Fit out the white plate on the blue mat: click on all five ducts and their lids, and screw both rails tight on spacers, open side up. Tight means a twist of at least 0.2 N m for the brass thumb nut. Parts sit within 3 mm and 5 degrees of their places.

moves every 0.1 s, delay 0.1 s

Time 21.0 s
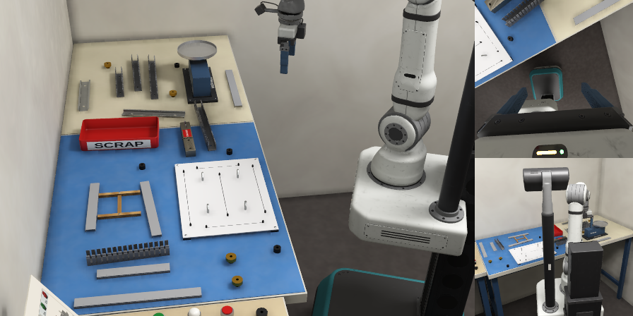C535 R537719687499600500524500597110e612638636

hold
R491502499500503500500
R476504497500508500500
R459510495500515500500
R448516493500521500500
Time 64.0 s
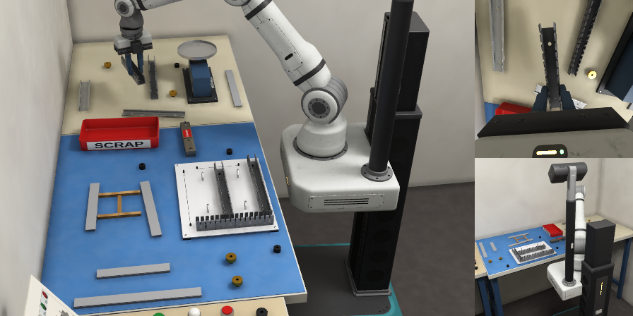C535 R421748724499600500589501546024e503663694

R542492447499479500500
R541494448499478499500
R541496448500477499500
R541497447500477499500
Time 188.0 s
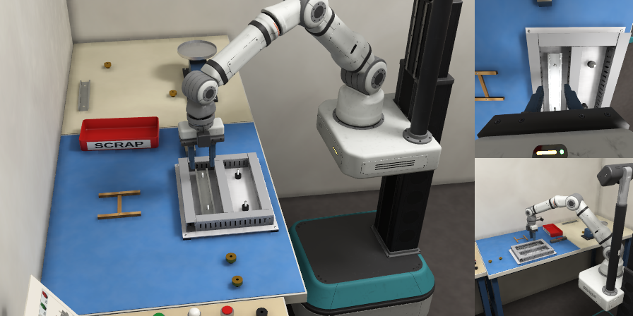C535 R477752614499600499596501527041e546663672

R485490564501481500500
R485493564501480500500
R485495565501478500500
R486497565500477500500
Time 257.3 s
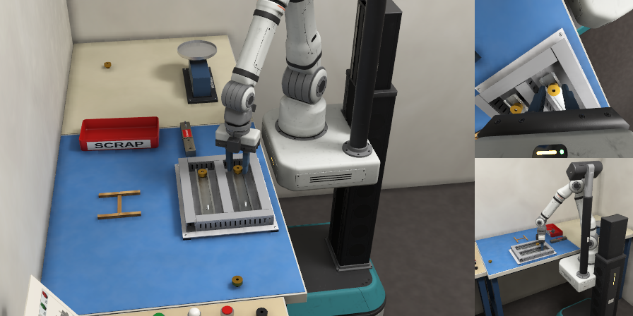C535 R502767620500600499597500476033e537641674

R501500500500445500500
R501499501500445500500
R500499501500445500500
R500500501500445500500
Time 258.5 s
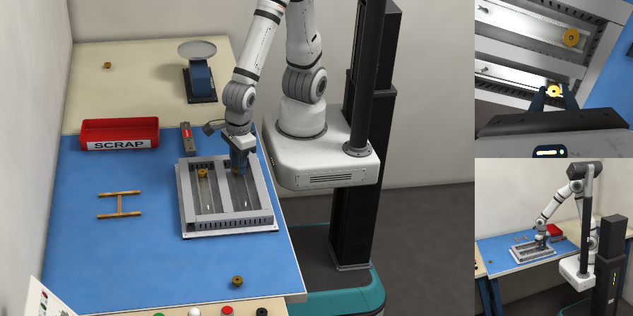C535 R502767621500600499443500582033e537641675

R500499500500445500500
R499500500500446500500
R499500500501446500500
R500500500501445500500
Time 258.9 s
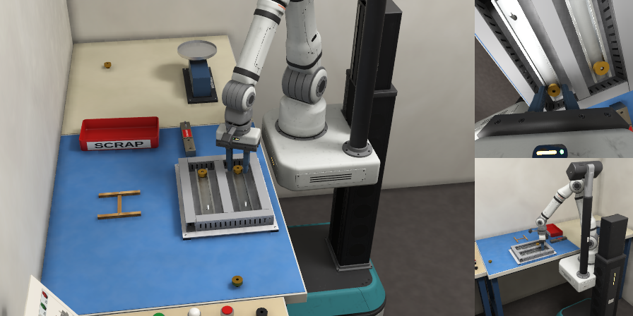C535 R502767621500600499400500505033e537641674

R500500500500445500500
R500500500500445500500
R500500500500445500500
R500500500500445500500
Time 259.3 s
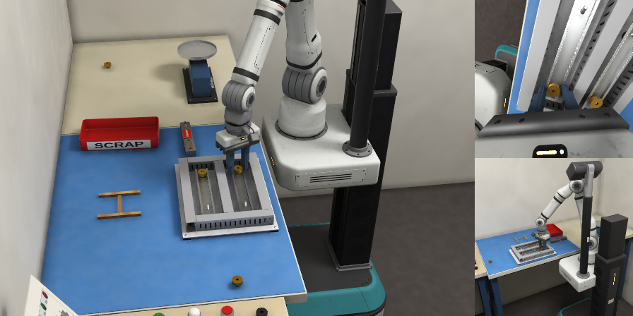C535 R502767621500600499421499439033e537641674

R500500500500445500500
R500499500500445500500
R500499500500447500500
R500500500500456500500
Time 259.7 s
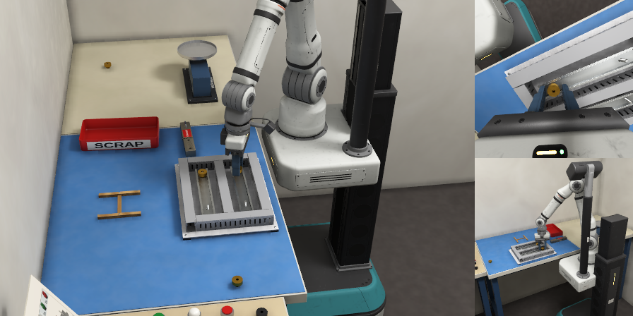C535 R502767621500600499491499400033e537641675

R500500500500468500500
R500500500500483500500
R500500500500494500500
hold
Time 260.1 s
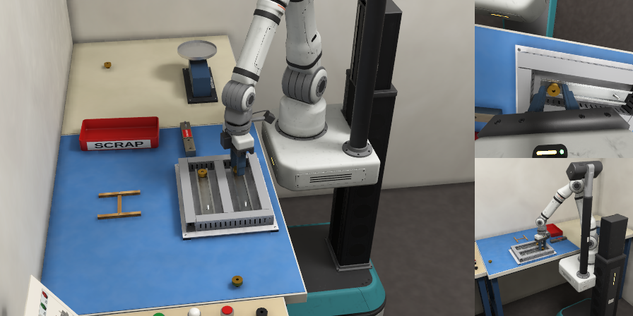C535 R502767621500600499539499408033e537641675

R500500500500500500467
hold
hold
hold
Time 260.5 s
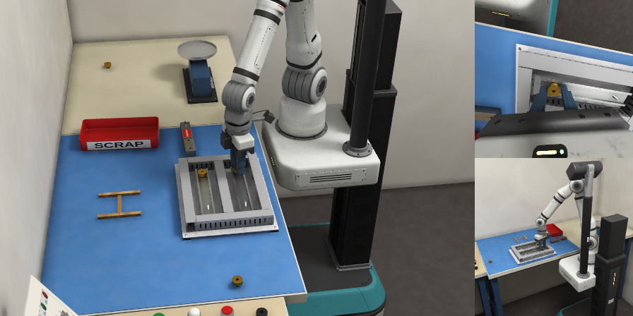C535 R502767621500600499540499408024e537641675

hold
hold
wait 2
R501499500500523500500
R501499500500546500500
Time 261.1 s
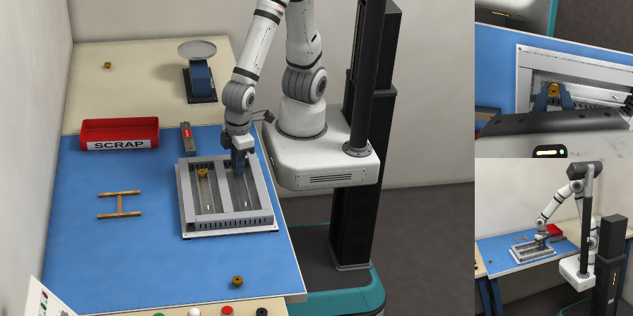C535 R502767621500600499536499407023e537641675

R501499500500554500500
R501499500500555500500
R501499500500556500500
R501499499500556500500
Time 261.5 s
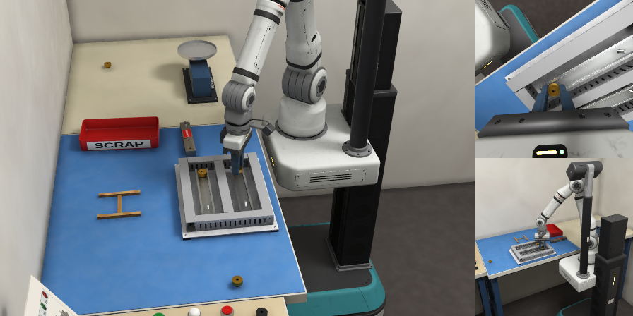C535 R502767621500600499459499409023e537641675

R501499499500555500500
R501499499500555500500
R500499499500555500500
R500499499500556500500
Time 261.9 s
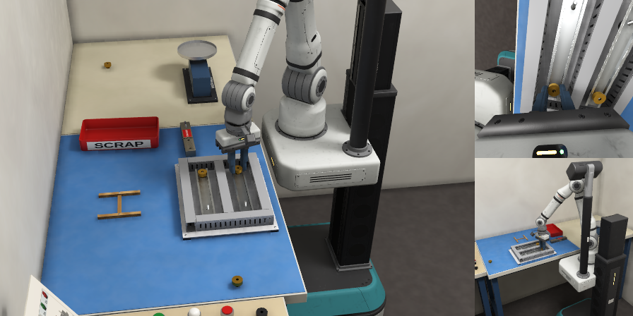C535 R502767621500600500403500477023e537641674

R500499499500556500500
R500499499500555500500
R500499499500555500500
R500499499500556500500
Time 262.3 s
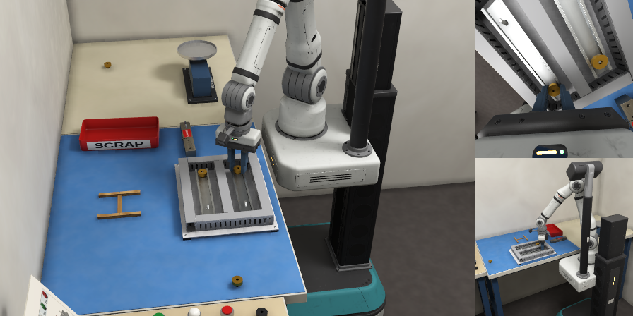C535 R502767621500600500411500546023e537641674

R500499499500556501500
R499499499500555501500
R499499499500555500500
R499499499500555500500
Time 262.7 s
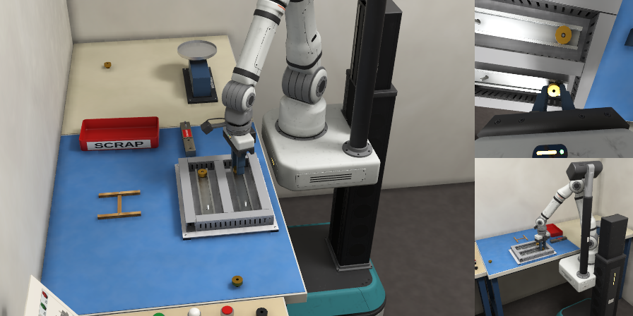C535 R502767621500600499473501596023e537641674

R499499500500555501500
R499500500500555501500
R499499500500555500500
R499499500500555500500
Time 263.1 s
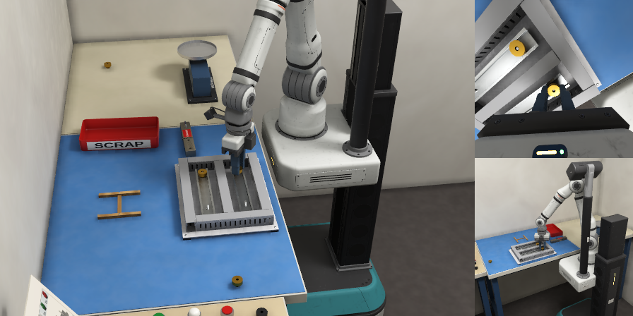C535 R502767621500600499551501586023e537641674

R499499500501555501500
R499499500501555500500
R500500500500555500500
R500500500500553501500
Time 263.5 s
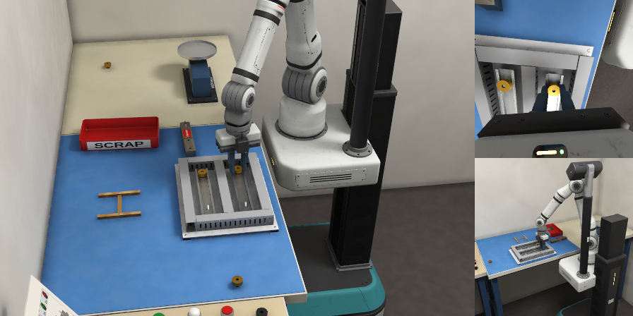C535 R502767621500600499599500511023e537641674

R500499500500544500500
R500499500500532500510
R500499500500517500500
R500499500500506500500
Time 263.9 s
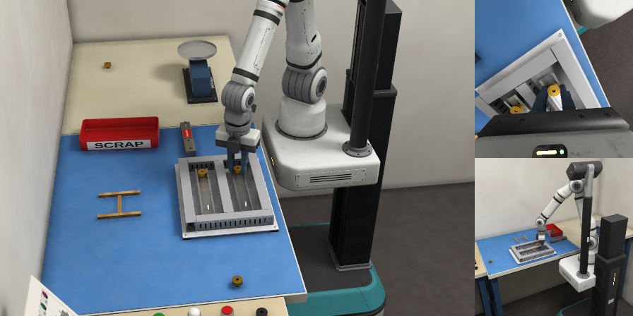C535 R502767621500600499594500465029e537641674

hold
R500500501500496500500
R500500501500477500500
R500500500500457500500
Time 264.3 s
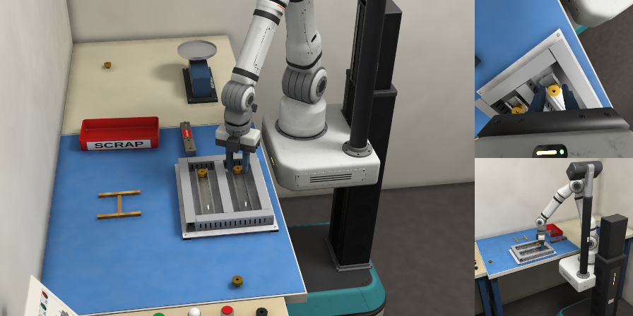C535 R502767621500600499595500468033e537641674

R500500500500447500500
R500500500500445500500
R500500500500445500500
R500500500500445500500
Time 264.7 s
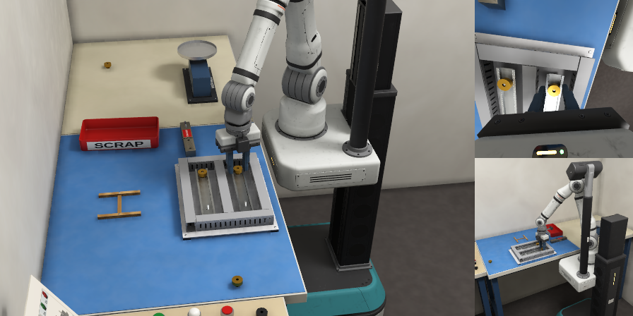C535 R502767621500600500590500543033e537641674

R500500500500445500500
R500500500500445500500
R501500500500445499500
R501500500500445499500
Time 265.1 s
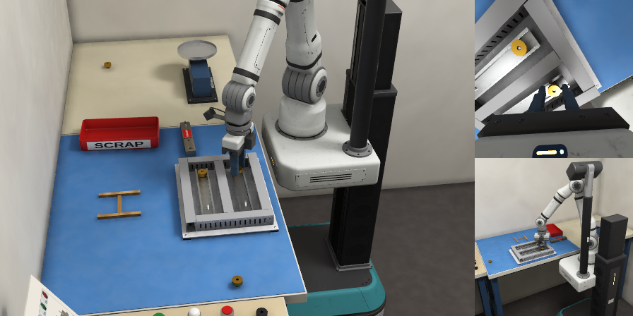C535 R502767621500600499530501595033e537641674

R500500500500446500500
R500499500500446500500
R500499500500445500500
R500500500500445500500
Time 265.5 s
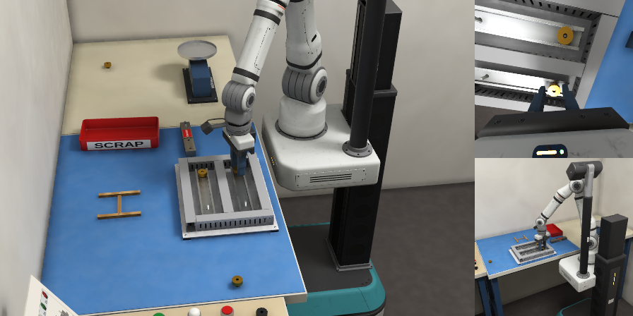C535 R502767621500600499443501582033e537641674

R500500500500445500500
R500500500500445500500
R500500500500445500500
R500500500500445500500
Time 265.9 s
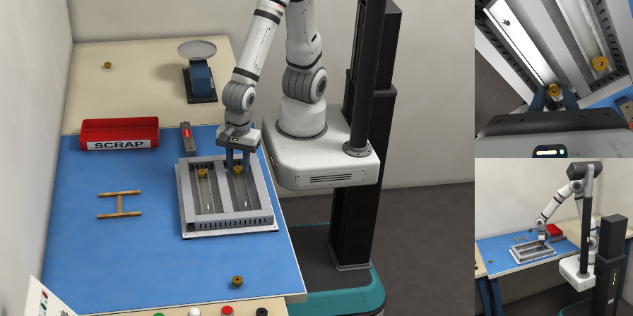C535 R502767621500600499403500525033e537641674

R500500500500445500500
R500500500500445500500
R500500501500445500500
R500499500500445500500
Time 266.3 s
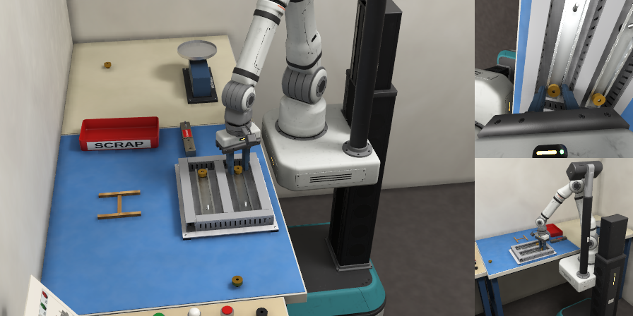C535 R502767621500600499415500447033e537641674

R500499500500445500500
R500500500500445500500
R500500500500445500500
R500500500500447500500
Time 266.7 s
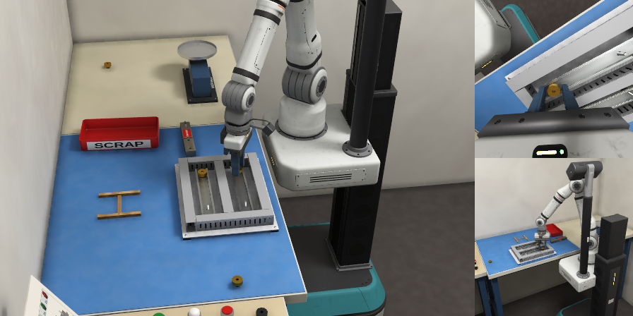C535 R502767621500600499481499402033e537641674

R500500500500456500500
R500500500500468500500
R500500500500483500500
R500499500500494500500
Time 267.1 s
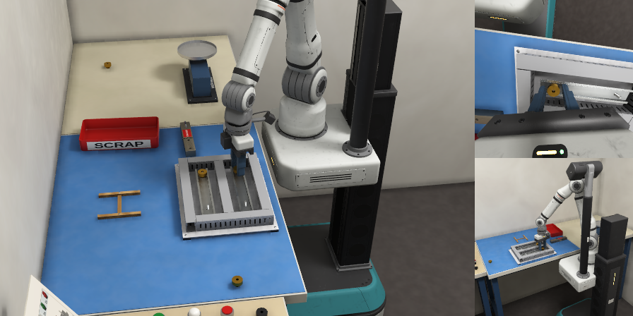C535 R502767621500600500537500407033e537641674

hold
R500500500500500500467
hold
hold
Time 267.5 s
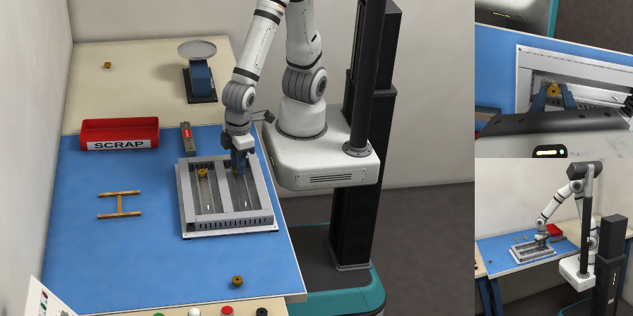C535 R502767621500600500540500408025e537641674

hold
hold
hold
R500500500500523500500
R500500500500546500500
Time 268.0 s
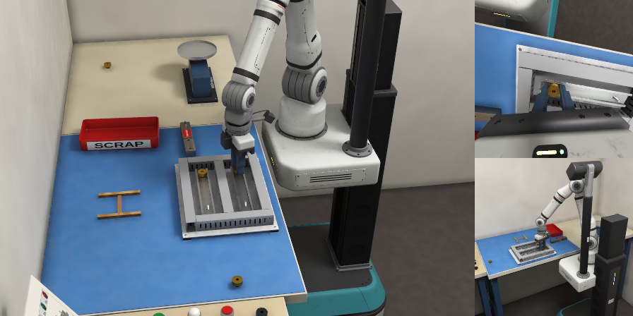C535 R502767621500600500536500407023e537641674

R500500500500555500500
R500500500500555500500
R500500500500555500500
R500500500500555501500
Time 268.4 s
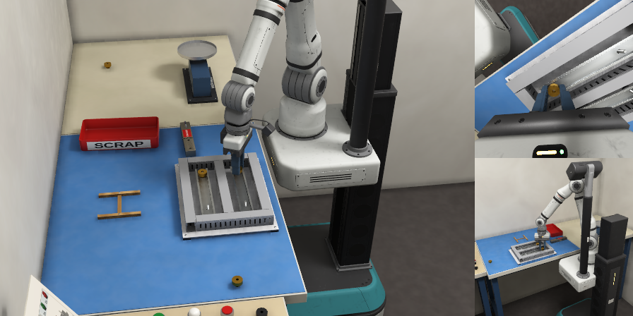C535 R502767621500600500458500409023e537641674

R500500500500555501500
R500500500500555500500
R500500500500555500500
R500500500500555500500
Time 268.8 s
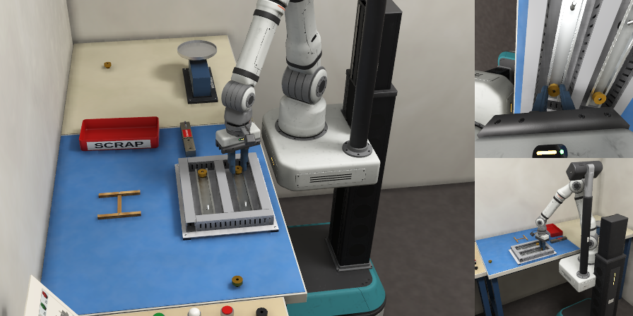C535 R502767621500600499405500468023e537641674

R500500500500555500500
R500500500500555500500
R500500500500555500500
R500500500500555500500
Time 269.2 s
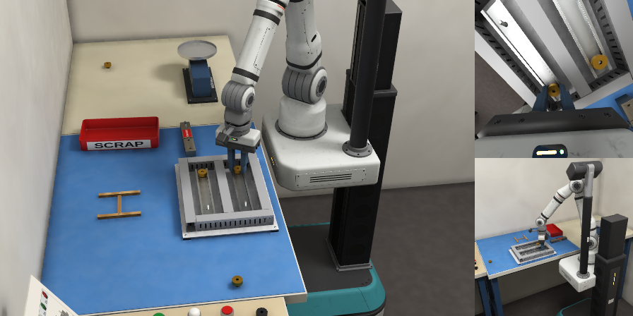C535 R502767621500600499412501547023e537641674

R500500500500555500500
R500500500501555500500
R500500500501555500500
R500500500500555501500
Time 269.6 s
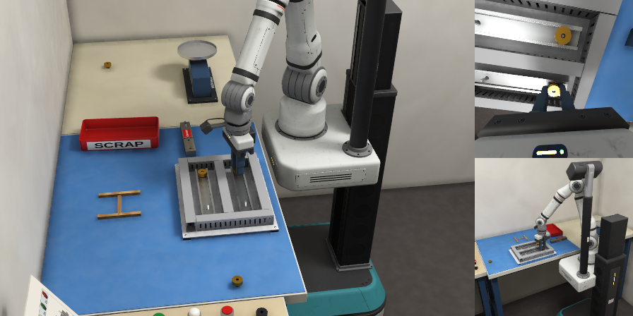C535 R502767621500600499473501596023e537641674

R500500500500555501500
R500500500500554500500
R500500500500555500500
R500500500500555500500
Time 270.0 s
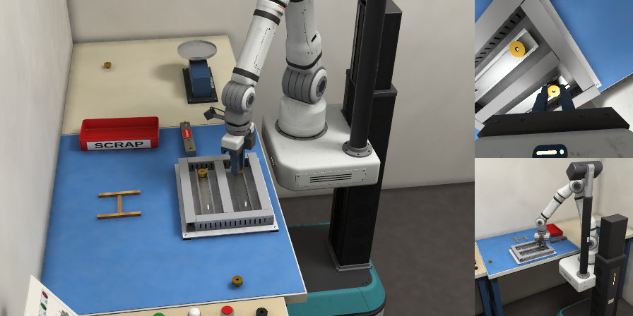C535 R502767621500600499551501586023e537641674

R500500499500555500500
R500500499500555500500
R500500499500555500500
R500500499500553500500
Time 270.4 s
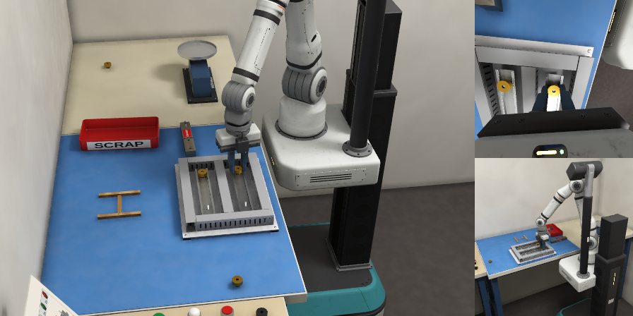C535 R502767621500600499598500522023e537641674

R500500499500544500500
R500500499500532500510
R500500499500518500500
hold
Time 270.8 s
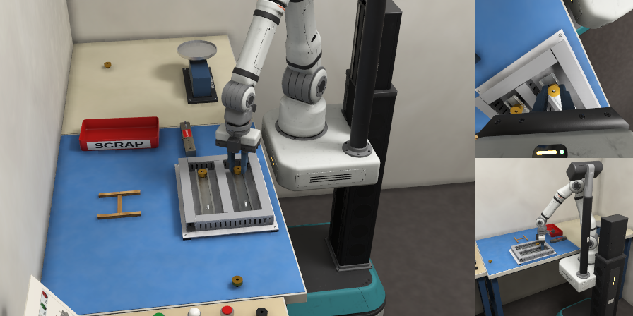C535 R502767621500600499594500465023e537641674

hold
R500500500500496500500
R500500501500477500500
R500500501500457500500
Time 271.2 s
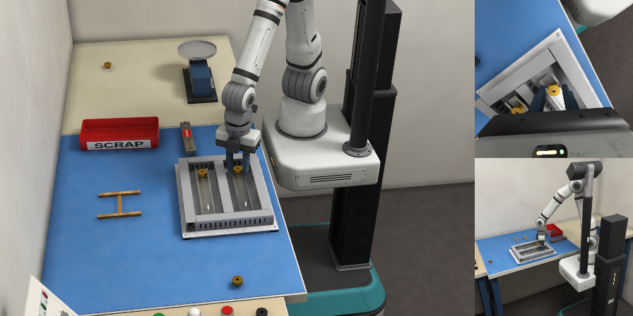C535 R502768621500600499595500468033e537641674

R500499500500447500500
R500499500500445500500
R500500500500445500500
R500500500500445500500
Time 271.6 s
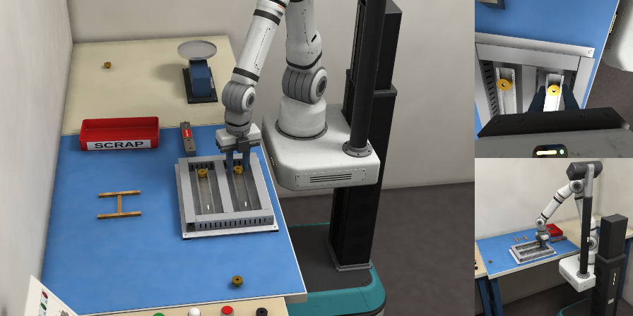C535 R502767621500600499590500543033e537641674

R500500500500445500500
R500500500500445500500
R500500500500445500500
R500500500501445500500
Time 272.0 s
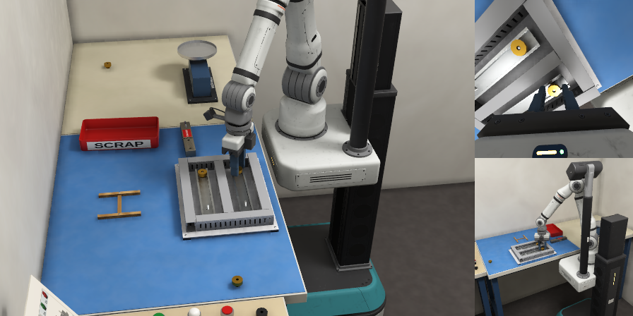C535 R502767621500600499520501598033e537641674

R500500500501445500500
R500500500500446499500
R500499500500446499500
R500499500500445500500
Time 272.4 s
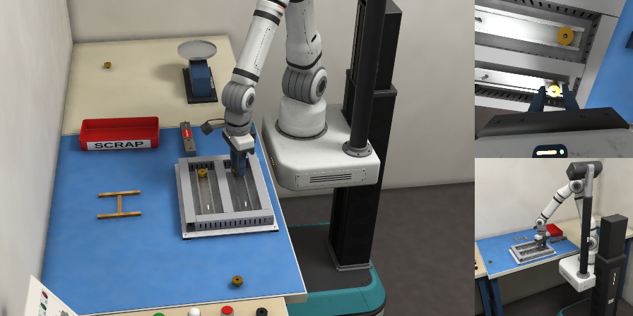C535 R502768621500600499452501588033e537641674

R500500500500445500500
R500500500500445500500
R500500500500445500500
R500500500500445500500
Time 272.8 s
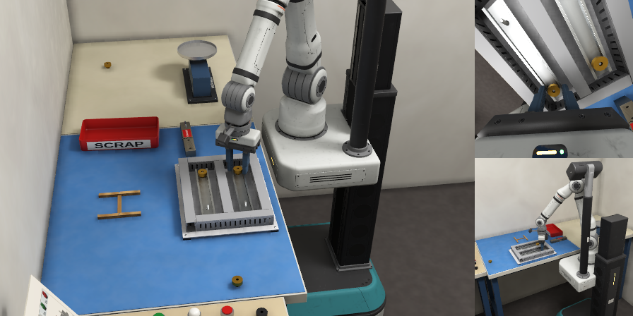C535 R502767621500600499403500525033e537641674

R500500500500445500500
R500500500500445500500
R500500500500445500500
R500500500500445500500
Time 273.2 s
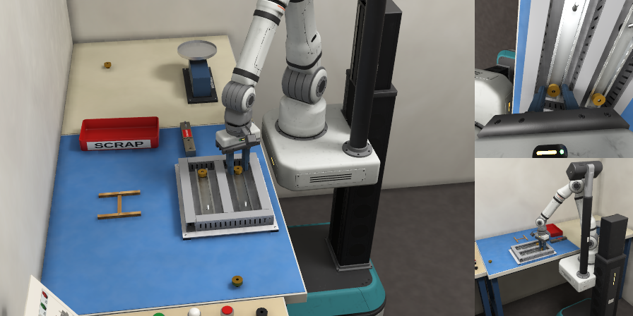C535 R502767621500600499421499439033e537641674

R500500500500445500500
R500499500500445500500
R500499500500445500500
R500500500500447500500
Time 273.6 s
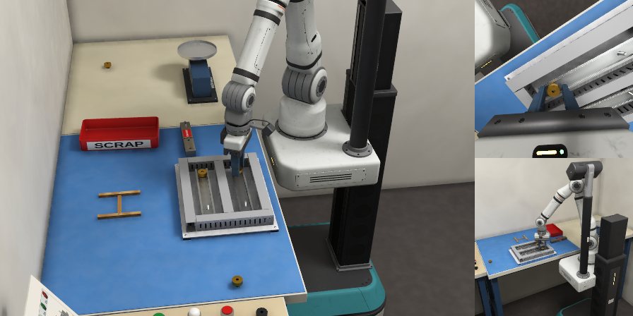C535 R502767621500600499481499402033e537641674

R500500500500456500500
R500500501500468500500
R500500501500483500500
R500500500
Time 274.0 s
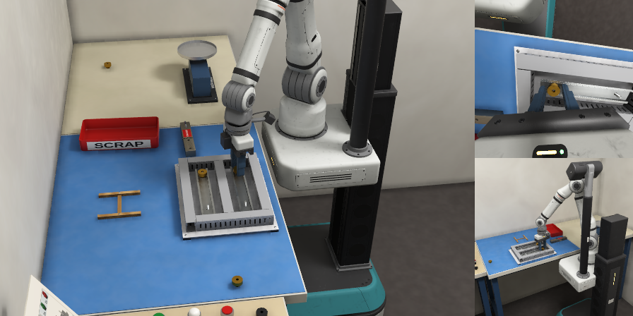C535 R502767621500600499539499408033e537641674

hold
R500500500500500500467
hold
hold
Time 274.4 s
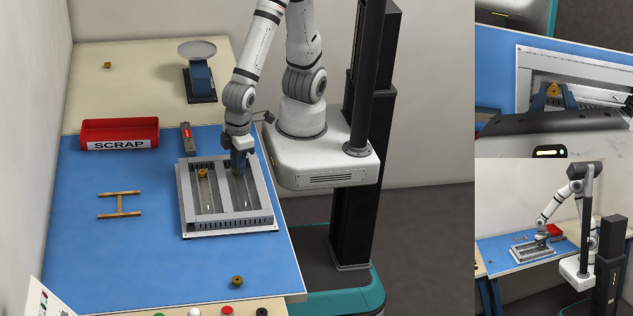C535 R502767621500600499539499408027e537641674

hold
hold
hold
R500499500500523500500
R500499500500545500500
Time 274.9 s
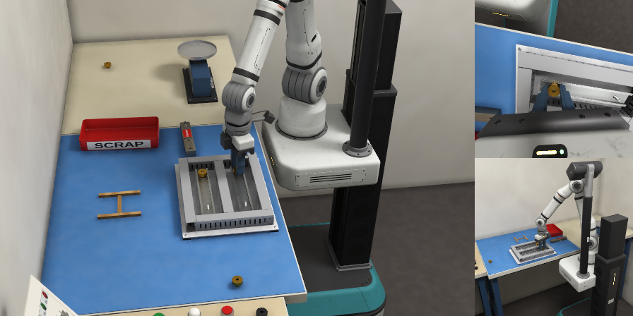C535 R502767621500600499536500407023e537641674

R500499500500554500500
R500499500500555500500
R500500500500555500500
R500500500500555500500
